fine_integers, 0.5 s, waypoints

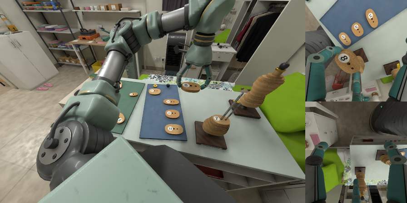R 465 -368 431, 0 0 -100, 0 100 0, 142, tips 0 -82 147, 71 41 147, -71 41 147. L 468 189 287, -1 -1 -100, 82 57 -2, 125, tips 0 112 126, 44 -23 146, -44 -23 147. Base. Head 43 45. Camera 85 55 541, 51 48 -71, 68 -73 0
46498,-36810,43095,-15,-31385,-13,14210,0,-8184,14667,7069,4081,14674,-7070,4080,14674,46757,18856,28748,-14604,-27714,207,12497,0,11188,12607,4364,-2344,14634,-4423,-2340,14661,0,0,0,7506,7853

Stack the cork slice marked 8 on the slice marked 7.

46488,-36870,43087,-14,-31398,-22,14210,0,-8180,14669,7067,4080,14675,-7068,4079,14675,50916,6806,36551,-15475,-27225,256,10981,0,11182,12612,1913,-2125,14233,-1936,-2038,14266,-1,0,-1,7503,7853
